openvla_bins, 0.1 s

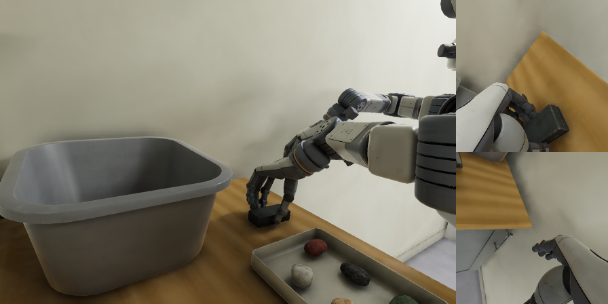R 245 33 820, -6 97 25, -97 -11 20, 96, tips 15 -12 123, 21 106 124, 4 106 125, -13 107 122, -28 104 102. L 87 129 591, -32 94 15, 53 30 -79, 37, tips 16 -12 125, 20 -63 126, 4 -64 126, -13 -63 122, -28 -58 109. Camera 290, 6 -97 -25

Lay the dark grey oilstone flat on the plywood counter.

128 128 128 128 128 128 255 128 128 128 128 128 128 128 128 128 128 128 128 128 128 128 128 128 128 128 128 128 113 128 130 128 128 126 128 128 126 128 128 126 128 128 126 128
